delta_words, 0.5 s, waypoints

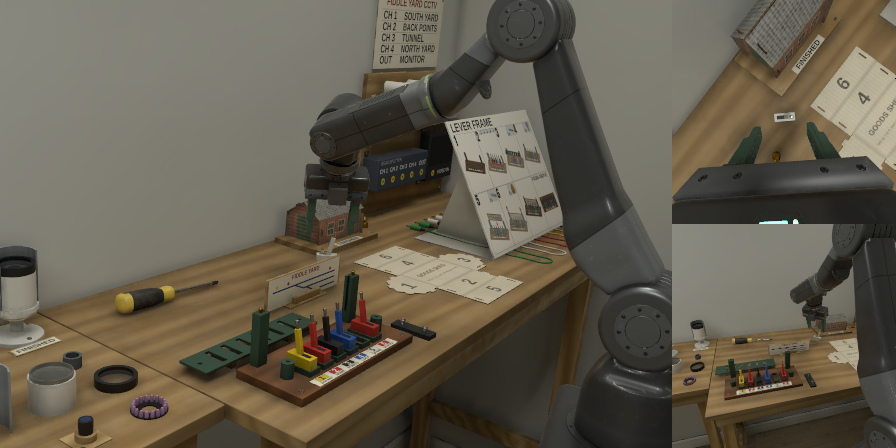R 22 400 1376, -4 94 34, 99 0 11, 64. Base. Camera 486, 2 28 96, 100 -8 0

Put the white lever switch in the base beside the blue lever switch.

R left 1 down 61 away 19 tipaway 0 B500500500
